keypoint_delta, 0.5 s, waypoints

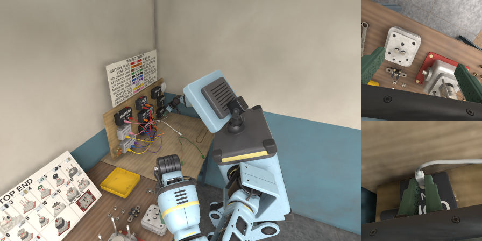R -115 815 1446, -55 81 21, -37 -2 -93, 11. L -25 642 425, 0 100 0, -19 0 -98, 110. Base. Camera 870, 2 52 85, 100 -4 0

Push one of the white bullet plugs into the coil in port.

R497500501495500491503500511 L500500500 B500500500
